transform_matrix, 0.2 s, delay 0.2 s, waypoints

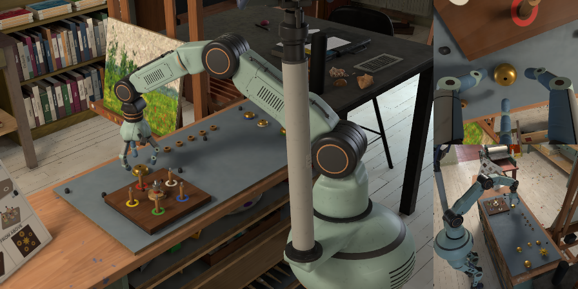R 584 212 958, 1 -1 -100, 77 64 0, 74, tips 0 -45 147, 39 23 147, -39 22 147. Base. Camera -737 1057 1877, 65 -58 -49, -68 -73 -3
matrix: -0.642 0.766 0.013 0.584 0.766 0.642 -0.009 0.212 -0.015 0.004 -1.000 0.958; gripper: 0.074; thumb: 0.000 -0.045 0.147; index: 0.039 0.023 0.147; middle: -0.039 0.022 0.147
base: 0.000 0.000 0.000

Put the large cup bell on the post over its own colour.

matrix: -0.681 0.732 0.013 0.583 0.732 0.682 -0.008 0.212 -0.015 0.004 -1.000 0.930; gripper: 0.061; thumb: 0.000 -0.037 0.147; index: 0.034 0.019 0.147; middle: -0.032 0.019 0.147
base: -0.001 0.000 0.000
